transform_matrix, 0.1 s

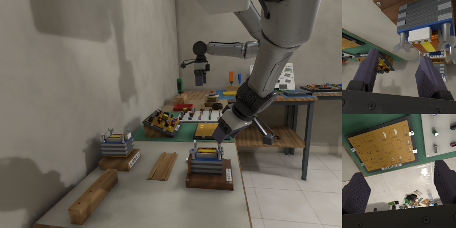R 143 -260 253, 0 0 -100, 1 -100 0, 94. L -13 209 137, 50 -35 -79, 58 82 1, 56. Base. Camera -59 857 379, 32 -92 -25, -95 -31 -7
right matrix: 1.000 0.005 0.004 0.143 0.005 -1.000 0.002 -0.260 0.004 -0.002 -1.000 0.253; gripper: 0.094
left matrix: -0.644 0.579 0.500 -0.013 0.464 0.815 -0.347 0.209 -0.609 0.009 -0.793 0.137; gripper: 0.056
base: 0.000 0.000 0.000

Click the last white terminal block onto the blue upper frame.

right matrix: 1.000 0.005 0.003 0.143 0.005 -1.000 0.001 -0.260 0.004 -0.001 -1.000 0.254
left matrix: -0.471 0.820 0.324 -0.001 0.682 0.572 -0.456 0.201 -0.560 0.007 -0.829 0.140
